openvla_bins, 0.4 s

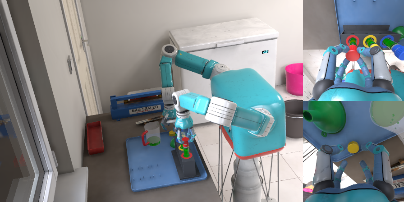R 111 143 2008, 11 85 51, -40 -43 81, 52, tips 0 -33 123, 33 0 123, 0 33 123, -32 0 123. L 155 175 1647, 11 88 47, -79 -21 58, 28, tips 0 19 122, 22 0 122, 0 -22 122, -19 0 122. Base. Camera 1134, -11 -88 -47

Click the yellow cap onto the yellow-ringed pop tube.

130 150 140 128 128 128 96 128 131 128 124 128 127 128 124 127 131 128 128 128 128 128 128 128 128 59 128 139 132 146 128 136 128 111 135 111 128 136 128 128 128
